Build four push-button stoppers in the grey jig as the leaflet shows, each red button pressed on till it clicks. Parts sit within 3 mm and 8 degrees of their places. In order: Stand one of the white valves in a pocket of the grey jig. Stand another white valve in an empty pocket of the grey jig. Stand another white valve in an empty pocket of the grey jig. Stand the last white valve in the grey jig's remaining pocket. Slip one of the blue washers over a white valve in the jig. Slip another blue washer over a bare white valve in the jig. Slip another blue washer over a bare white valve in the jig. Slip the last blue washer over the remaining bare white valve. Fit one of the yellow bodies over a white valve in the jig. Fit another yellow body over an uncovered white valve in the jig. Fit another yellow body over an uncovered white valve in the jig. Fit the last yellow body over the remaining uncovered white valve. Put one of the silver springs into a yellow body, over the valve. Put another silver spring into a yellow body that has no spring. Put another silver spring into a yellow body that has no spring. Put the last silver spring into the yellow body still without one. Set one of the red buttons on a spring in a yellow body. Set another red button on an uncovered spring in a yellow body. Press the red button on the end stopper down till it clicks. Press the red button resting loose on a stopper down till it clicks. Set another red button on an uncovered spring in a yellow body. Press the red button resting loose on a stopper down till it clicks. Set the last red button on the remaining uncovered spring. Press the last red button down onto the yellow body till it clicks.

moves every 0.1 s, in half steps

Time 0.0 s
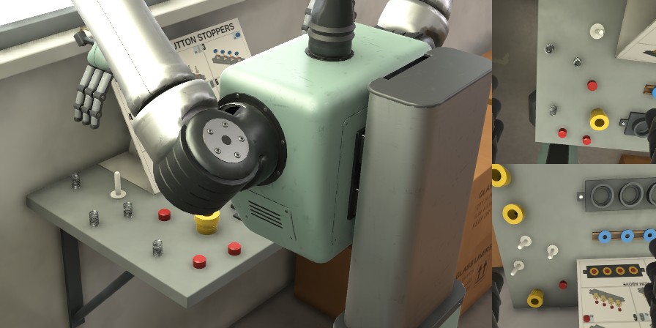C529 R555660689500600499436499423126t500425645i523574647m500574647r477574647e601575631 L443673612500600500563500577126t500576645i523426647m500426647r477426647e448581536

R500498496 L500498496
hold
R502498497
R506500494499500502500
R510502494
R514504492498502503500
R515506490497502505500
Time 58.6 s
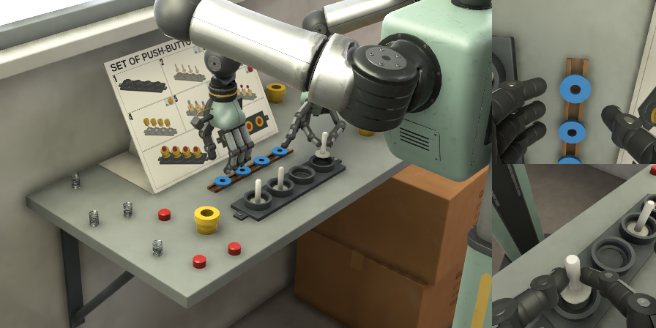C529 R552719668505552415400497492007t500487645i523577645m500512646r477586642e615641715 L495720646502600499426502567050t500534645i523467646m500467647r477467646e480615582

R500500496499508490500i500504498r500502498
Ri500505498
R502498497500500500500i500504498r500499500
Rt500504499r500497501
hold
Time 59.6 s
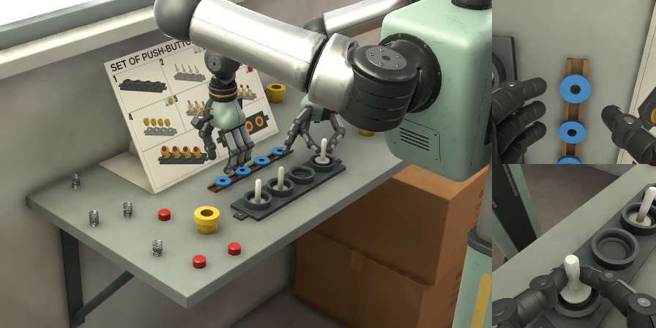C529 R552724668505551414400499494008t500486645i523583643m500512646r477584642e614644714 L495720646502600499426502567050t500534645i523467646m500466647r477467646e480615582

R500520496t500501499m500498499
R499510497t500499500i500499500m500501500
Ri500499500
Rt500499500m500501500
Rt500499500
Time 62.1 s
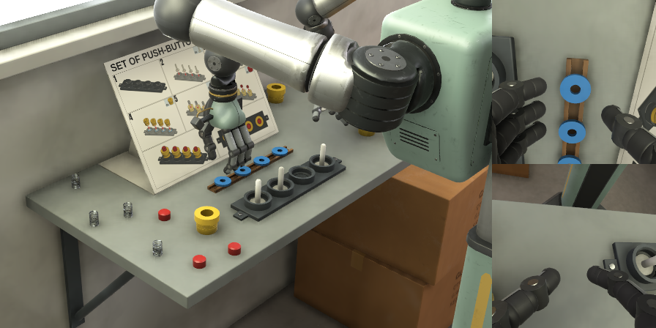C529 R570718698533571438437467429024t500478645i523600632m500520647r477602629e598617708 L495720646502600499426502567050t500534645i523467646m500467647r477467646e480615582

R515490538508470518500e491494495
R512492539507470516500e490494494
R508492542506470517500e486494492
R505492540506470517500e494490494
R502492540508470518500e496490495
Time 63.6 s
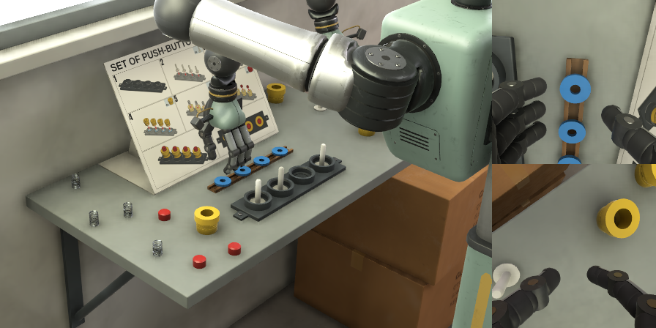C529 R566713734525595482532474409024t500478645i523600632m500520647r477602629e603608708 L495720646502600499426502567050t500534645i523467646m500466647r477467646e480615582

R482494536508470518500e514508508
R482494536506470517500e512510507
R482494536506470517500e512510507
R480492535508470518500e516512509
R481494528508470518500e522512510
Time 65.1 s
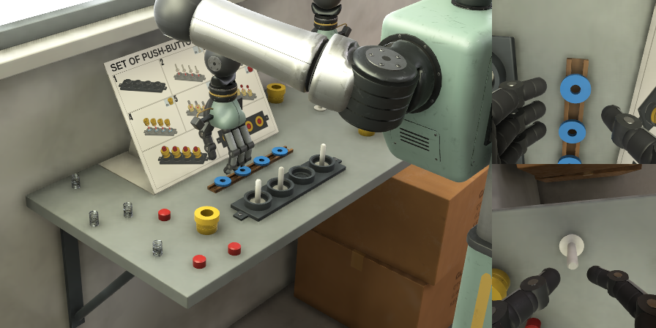C529 R557718748503600497574496433024t500478645i523600632m500520647r477602629e615616714 L495720646502600499426502567050t500534645i523467646m500467647r477467646e480615582

R501542498t500502500i500503497m500498500
R499528497t500505500m500494500
R502514497502500501500t500505500
R502504497t500505500m500494500
Rt500505500m500494500
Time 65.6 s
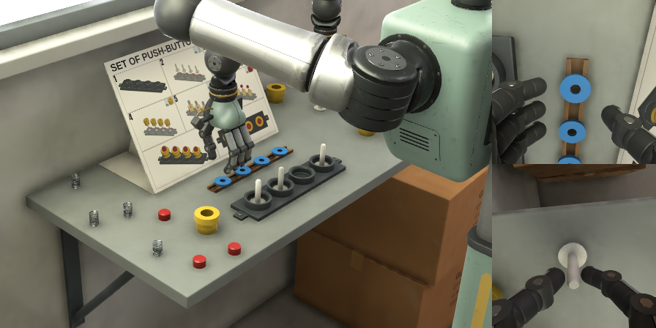C529 R557724749502600498574497433013t500483645i523599632m500513647r477602629e615620715 L495720646502600499426502567050t500534645i523467646m500467647r477467646e480615582

Rt500505500m500494500
Rt500505500m500494500
Rt500503499i500503497m500495498r500500501
Rt500505497i500501499m500490495r500497503
Rt500506497i500497503m500489494r500494505
Rt500508497i500495504m500488495r500494505
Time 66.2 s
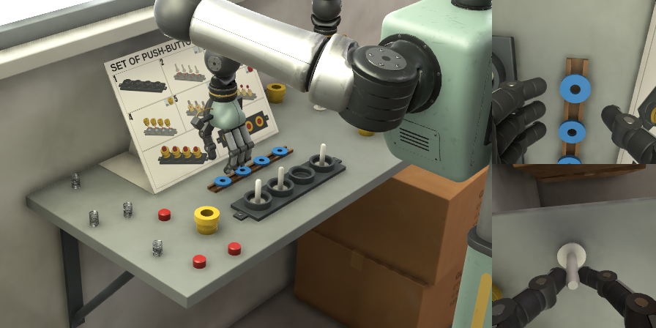C529 R557724749502600498574497433007t500485645i523597634m500510647r477600631e615620715 L495720646502600499426502567050t500534645i523467646m500467647r477467646e480615582

Ri500494504m500489496r500494505
R499494497i500495504r500494505
R499486497i500495504r500493505
R501478498i500494504r500493505
R502470497i500498501m500488495r500493504
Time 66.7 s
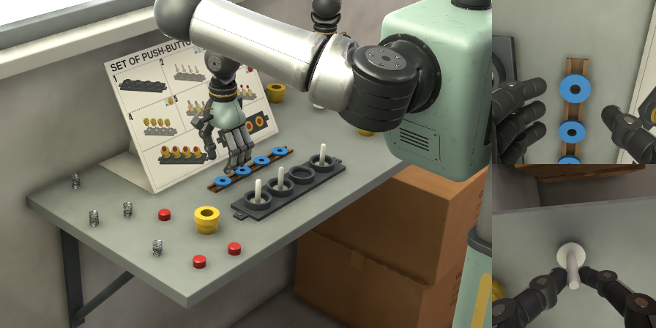C529 R557722749502600498574497433007t500486645i523589640m500511647r477591639e615619715 L495720646502600499426502567050t500534645i523467646m500467647r477467646e480615582

R500468496r500494504
R500478496
Rr500496502
R501498498i500504497r500499501
hold
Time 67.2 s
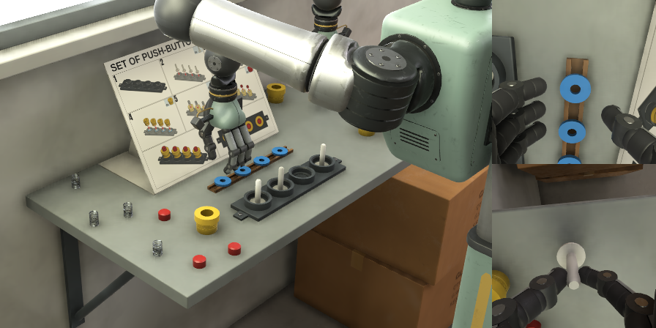C529 R557717749502600498574497433007t500486645i523584643m500511647r477584643e616617715 L495720646502600499426502567050t500534645i523467646m500467647r477467646e480615582

R501498494r500499500
R496490475r500503498
R491482451
R487484426r500499500
R483488405498500499500r500499501
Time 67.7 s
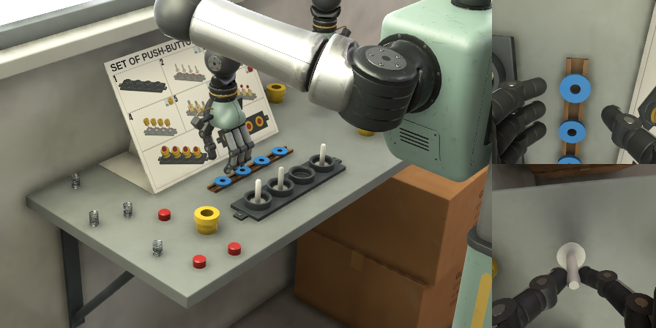C529 R555715739502600498574497433007t500486645i523584643m500511647r477586641e619615715 L495720646502600499426502567050t500534645i523467646m500466647r477467646e480615582

R482492399
R482494399r500498501
R483496398r500502498e484492495
R481496397
R481496397498500499500r500499500
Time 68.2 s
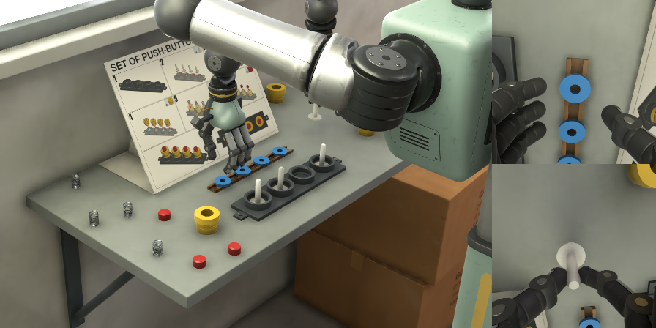C529 R550714712503600498574496433007t500486645i523584643m500511647r477586641e617613714 L495720646502600499426502567050t500534645i523467646m500467647r477467646e480615582

R481498397r500495502
R482498399
R482498399498500499500r500495503
R482498399r500496502
R481498397e442494476
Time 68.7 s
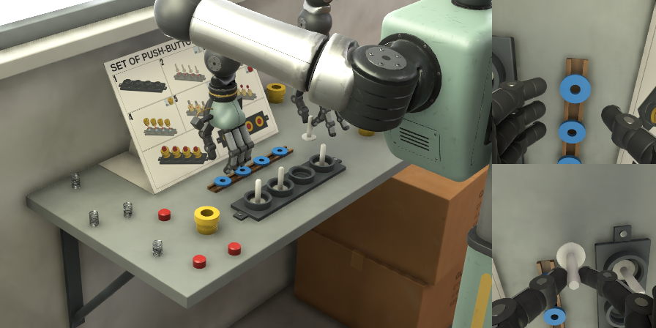C529 R545714684504600497574495433007t500486645i523584643m500511647r477580644e606615711 L495720646502600499426502567050t500534645i523467646m500466647r477467646e480615582

R481498397e437478469
R483498398498500499500e437482466
R484498403e440498468
R485498413e445504468
R488498433
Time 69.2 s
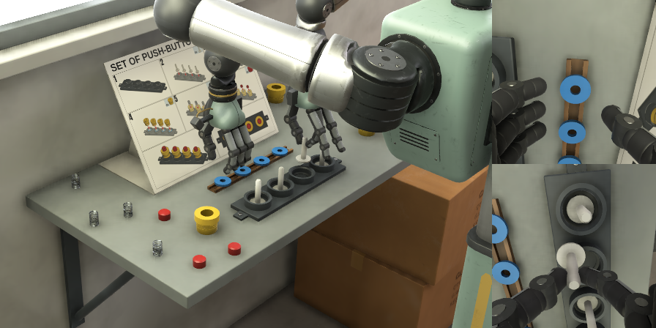C529 R541714658504600496574494433007t500486645i523584643m500511647r477578645e590611702 L495720646502600499426502567050t500534645i523467646m500467647r477467646e480615582

R494500458
R498500480497500501500
hold
hold
R503498499
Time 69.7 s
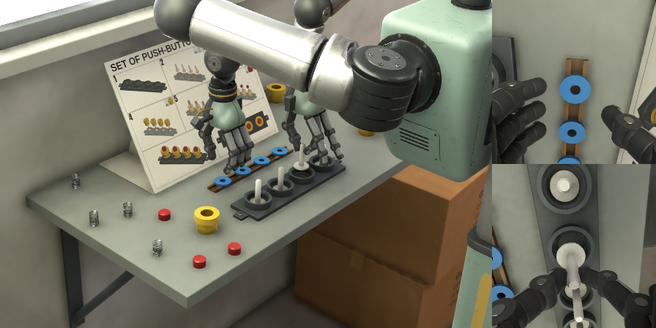C529 R539714652504600495574494433007t500486645i523584643m500511647r477578645e586612700 L495720646502600499426502567050t500534645i523467646m500467647r477467646e480615582

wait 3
R502500501
hold
R503498499
hold
hold
R503510499501500498500t500510496m500483492 L501534498
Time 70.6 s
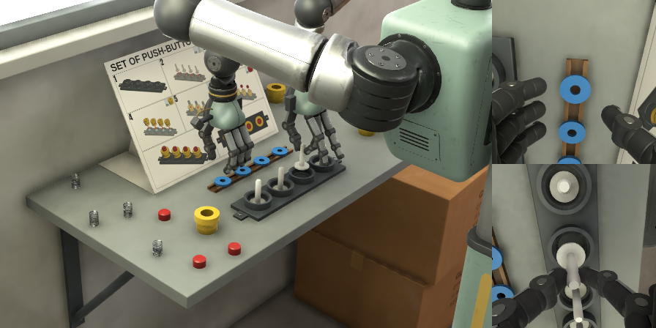C529 R540714652504600495574494433007t500486645i523584643m500511647r477578645e587612700 L495720646502600499426502567050t500534645i523467646m500467647r477467646e480615582

R505522499t500511496m500482492 L500564500500498500500
R503528499 L500554500
R501526498t500508497i500504497m500486494 L502528501500500500500t500498500i500501500m500502500r500501500
R504518498t500503499i500502499m500495498 L504516498t500495500i500505500m500506500r500505500
R503510499t500499500i500501500m500501500 L502510497t500491500i500508500m500509500r500508500
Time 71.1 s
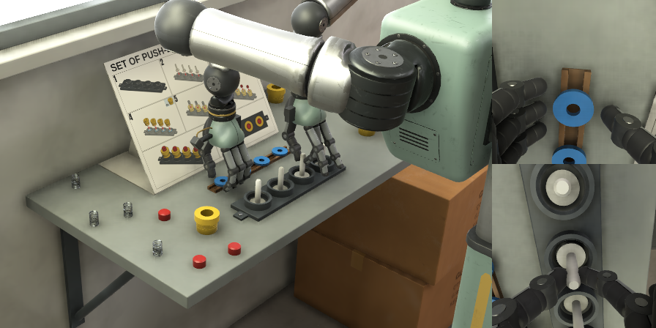C529 R540721652505600496574493433007t500486645i523583644m500511647r477578645e585616700 L494732646502600498426503567047t500533645i523468646m500468647r477468646e480622584

L501504498t500489500i500511500m500511500r500511500
Rt500499500 Lt500498500i500501500m500501500r500501500
Rt500499500m500500499 L500498500t500495499i500502500m500503499r500502500
Rt500497500i500503498m500504500r500505498 L500498500t500492497i500502499m500505498r500502499
Rt500493499i500508495m500508499r500511494 Lt500490497i500504499m500507498r500504499
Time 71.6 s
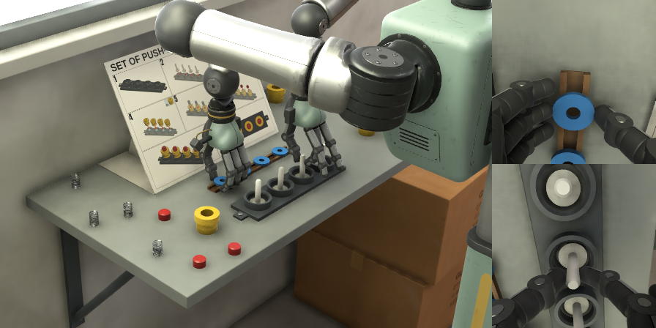C529 R540722652505600496574493433012t500484645i523584643m500513647r477579645e585617700 L494732646502600498425503567035t500526645i523476646m500474647r477476646e480623585

R503496499t500498500i500511492m500502500r500514492 L503494499
R501480503t500497500i500510493m500503500r500513492 L503476499t500492498i500504499m500510498r500504499
R498466511t500495500i500505496m500504500r500512491 L504454498m500511498
R488464537502500501500t500492500m500508500r500510492 L512434495
R478470563t500489500i500508493m500510500r500508494 L527422493m500512497
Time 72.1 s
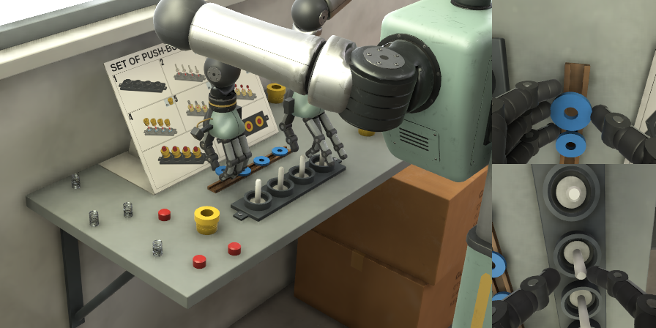C529 R538716656505600496574494433026t500477645i523595636m500521647r477597633e587613701 L495723646502600499425502567033t500524644i523480645m500473647r477480645e480618583

R472480581502498501500t500488500m500511500 L545430489498500499500e508454498
R469488586502498504500m500509500 L564446486e510466503
R471494583 L578468480497500498500e508486509
R473496575503500502500 L587488476e509498517
R481498554503500502500 L585500477497500498500
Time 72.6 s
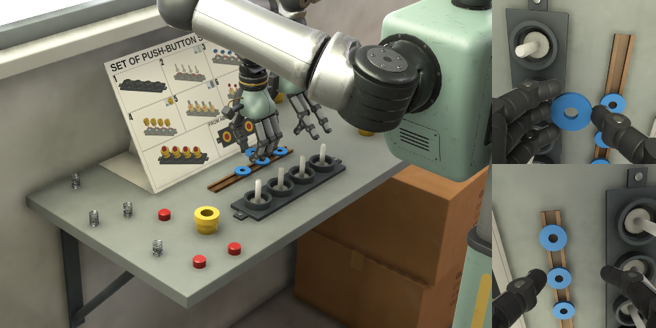C529 R530713678503600497574496433049t500466645i523602629m500532647r477602629e592611703 L513712642503600497425504567033t500524644i523481645m500473647r477481645e481610583

R488498532 L575506481
R495500516 L555512485499500497500
L530514492
L512508495
L505502496
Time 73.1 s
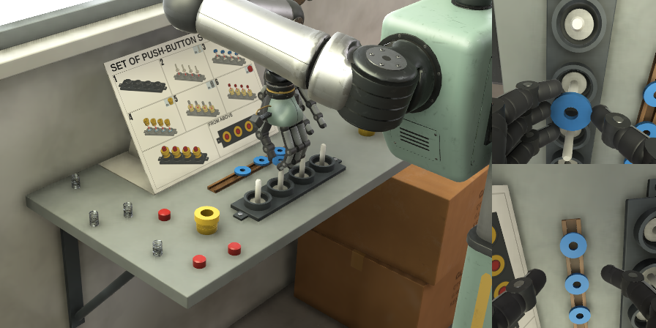C529 R528713683502600498575497433050t500465645i523602629m500532647r477602630e592611704 L525714639504600496425506566033t500524644i523481645m500473647r477481645e483613587

hold
hold
Rm500501500
Rt500494502i500496503m500507501r500496503
Rt500481504i500488510m500517503r500489509
Rt500467502i500478514m500530502r500482512
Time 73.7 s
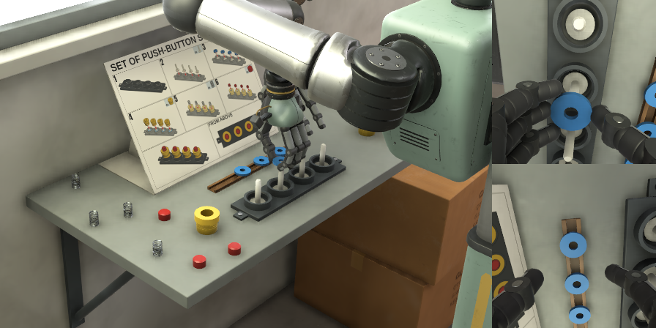C529 R528713683502600498575497433062t500460647i523598633m500539648r477598633e592611704 L526714639504600496425506566033t500524644i523481645m500473647r477481645e483613587

Rt500468499i500477513m500530499r500479512
Rt500474496r500484509
Rt500486496i500491504m500514497r500489505
hold
Rt500496499
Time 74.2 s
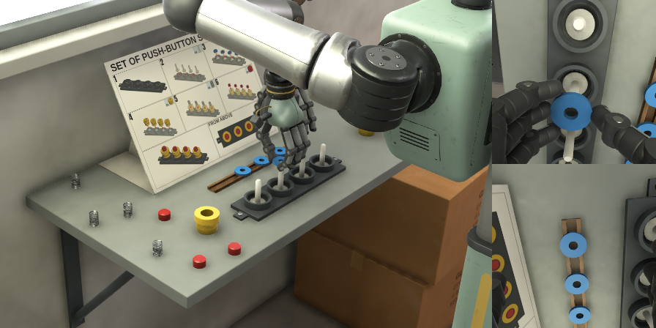C529 R528713683502600498575497433126t500427646i523575646m500573647r477575646e592611704 L526714639504600496425506566033t500524644i523481645m500473647r477481645e483613587

Rt500500499i500497500m500499499r500497500 L501500498
Rt500504500i500494500m500494500r500494500 L503506499498500499500
R501500498t500508500i500492500m500491500r500491500 L504514500
R501504498499500502500t500510500i500491500m500490500r500490500 L503518499
R501506498t500510500i500490500m500490500r500490500 L501520498
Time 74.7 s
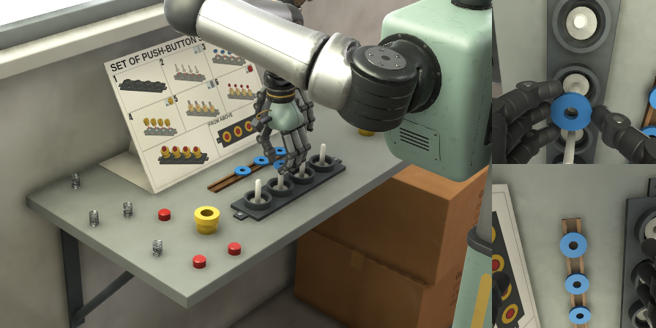C529 R528714683502600498575497433114t500433646i523565647m500564647r477565647e592612704 L526717639505600495426507566033t500524644i523481645m500473647r477481645e483615588

R503508499t500508500i500489500m500490500r500490500 L501528498
R504510498t500507499i500489500m500489500r500490500 L501538498t500495499m500510498
R502514497t500506499i500489500m500489500r500489500 L501532498t500498500m500503500
R502516497t500506499i500489500m500489500r500489500 L503518499t500501500m500499500
R501518498t500507500i500489500m500489500r500489500e492508498 L503508499i500499500r500499500
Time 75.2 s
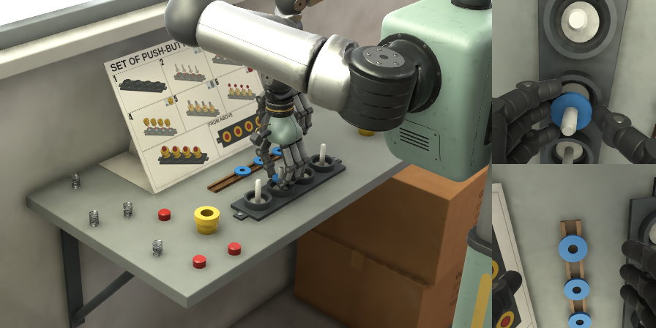C529 R528717683502600498575497433087t500443645i523549647m500548647r477549647e592614704 L526725639505600495426507566035t500525644i523481645m500472647r477481645e483620590

R501520498t500508500i500488500m500489500r500488500e492510498 Lt500501500i500498500m500499500r500498500
R501522498t500509500i500488500m500488500r500488500e492514498 Lt500501500
R504524498t500510500i500495500m500495500r500495500 Lt500503500i500496500m500497500r500496500
R501524498t500510500i500495500m500495500r500495500 Lt500508500i500491501m500494500r500491501
R501526498t500510500r500496500 L501494498t500508500i500490501m500494499r500490501
